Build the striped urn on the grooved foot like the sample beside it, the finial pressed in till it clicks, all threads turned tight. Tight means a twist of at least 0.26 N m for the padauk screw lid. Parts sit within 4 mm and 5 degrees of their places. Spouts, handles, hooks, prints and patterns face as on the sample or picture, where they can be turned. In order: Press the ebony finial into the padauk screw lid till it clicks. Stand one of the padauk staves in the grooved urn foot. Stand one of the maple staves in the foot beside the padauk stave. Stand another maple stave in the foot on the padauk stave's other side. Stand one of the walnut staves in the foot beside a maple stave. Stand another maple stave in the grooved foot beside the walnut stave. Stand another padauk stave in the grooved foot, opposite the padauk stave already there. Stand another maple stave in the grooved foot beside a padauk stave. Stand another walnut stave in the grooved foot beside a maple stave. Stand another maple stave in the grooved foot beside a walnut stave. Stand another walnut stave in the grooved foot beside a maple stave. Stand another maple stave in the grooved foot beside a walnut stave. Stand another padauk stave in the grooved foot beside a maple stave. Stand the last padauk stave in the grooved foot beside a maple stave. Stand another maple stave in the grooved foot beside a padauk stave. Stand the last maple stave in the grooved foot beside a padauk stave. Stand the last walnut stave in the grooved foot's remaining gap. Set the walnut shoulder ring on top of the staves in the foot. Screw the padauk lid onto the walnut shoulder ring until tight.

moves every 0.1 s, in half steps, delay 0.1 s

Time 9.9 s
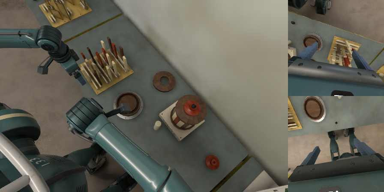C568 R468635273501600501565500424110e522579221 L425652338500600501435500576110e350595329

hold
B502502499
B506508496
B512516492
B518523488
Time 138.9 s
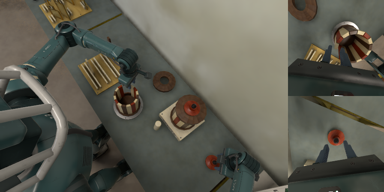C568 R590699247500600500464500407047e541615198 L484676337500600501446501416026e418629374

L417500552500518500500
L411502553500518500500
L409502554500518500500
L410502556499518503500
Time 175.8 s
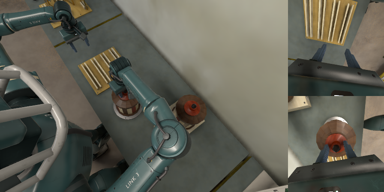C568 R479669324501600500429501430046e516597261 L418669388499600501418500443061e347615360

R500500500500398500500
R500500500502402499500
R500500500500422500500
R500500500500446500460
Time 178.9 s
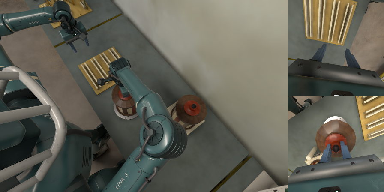C568 R479670325501600502465499594029e509586262 L418669387500600502418500443061e347615360

R502528499498546501500
R501526497498538501500
R501526497498532501500
R501526497498520501500
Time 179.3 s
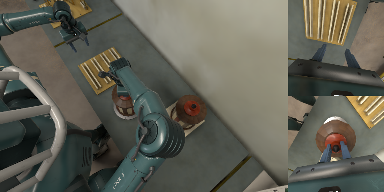C568 R479670325501600502499498600029e507584262 L418669387499600501418500443061e347615360

hold
hold
R501526497498510501500
R501526497498516501500
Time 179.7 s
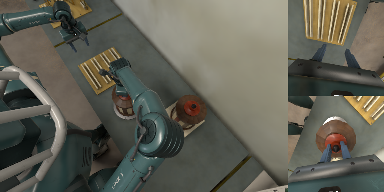C568 R479670325501600502507498600029e507584262 L418669387499600501418500443061e347615360

R501526497498518501500
R501526497497518499500
hold
R501526497498506501500
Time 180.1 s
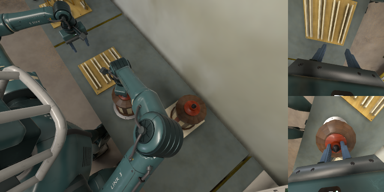C568 R479670325501600501518498598029e506583263 L418669387499600501418500443061e347615360

hold
hold
R501518497498498501500
R501512497498496501500
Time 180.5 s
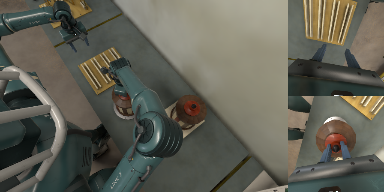C568 R479670325501600501520499598029e506583263 L418669387500600501418500443061e347615360

R501506497498496501500
R501504497500496500518
R502502499
hold
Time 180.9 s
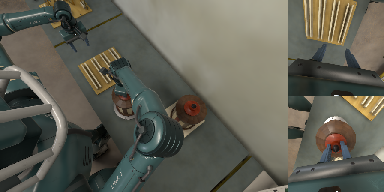C568 R479670325501600502516498599034e506583262 L418669388499600501418500443061e347615360

R500504500498500501500
R500498500
R500484500
R500466500
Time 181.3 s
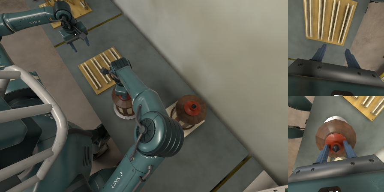C568 R479670324500600501516499599047e506583262 L418669388499600501418500443061e347615360

R500444500
R503432493
R512434477
R522446454
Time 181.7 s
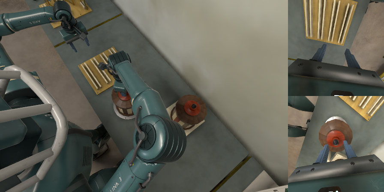C568 R479659324501600501516499599047e506578259 L418669388499600501418500443061e347615360

R534466433
R541482417
R543492412498500501500
R541494417e531480423
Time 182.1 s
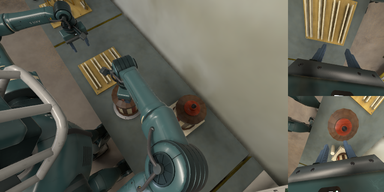C568 R486650310500600501516499599047e513570244 L418669388499600501418500443061e347615360

R532496437
R519498458
R509500480
R503500493
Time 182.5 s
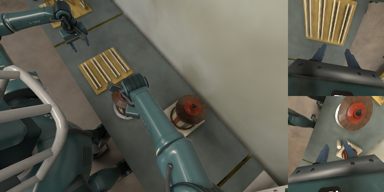C568 R493649296500600501516499599047e519567231 L418669388499600501418500443061e347615360

hold
hold
hold
hold
